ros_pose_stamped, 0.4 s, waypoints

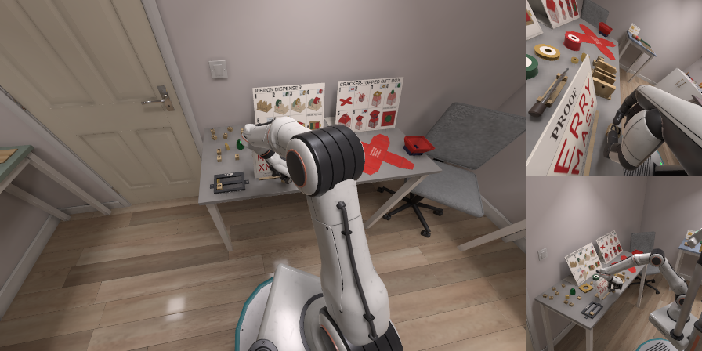R 565 265 42, 5 1 -100, 18 -98 0, 4, tips 24 48 155, 25 85 157, 9 62 95, -14 58 85, -31 58 77. Base. Camera 14 183 721, 60 21 -77, 33 -95 0
pose: {position: {x: 0.5653, y: 0.2652, z: 0.0417}, orientation: {x: -0.996, y: -0.090, z: -0.023, w: 0.001}}
gripper: {position: 0.0044}
thumb: {thumb_x: 0.0245, thumb_y: 0.0477, thumb_z: 0.1548}
index: {index_x: 0.0252, index_y: 0.0849, index_z: 0.1568}
middle: {middle_x: 0.0093, middle_y: 0.0620, middle_z: 0.0950}
ring: {ring_x: -0.0139, ring_y: 0.0578, ring_z: 0.0849}
little: {little_x: -0.0307, little_y: 0.0576, little_z: 0.0767}
base: {forward: 0.0000, left: 0.0000, turn_left: 0.000}

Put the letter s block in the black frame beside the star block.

pose: {position: {x: 0.5228, y: 0.3535, z: 0.0565}, orientation: {x: -0.979, y: -0.193, z: -0.071, w: 0.015}}
gripper: {position: 0.0000}
thumb: {thumb_x: 0.0252, thumb_y: 0.0552, thumb_z: 0.1518}
index: {index_x: 0.0269, index_y: 0.0773, index_z: 0.1537}
middle: {middle_x: 0.0093, middle_y: 0.0631, middle_z: 0.0907}
ring: {ring_x: -0.0147, ring_y: 0.0590, ring_z: 0.0809}
little: {little_x: -0.0302, little_y: 0.0586, little_z: 0.0737}
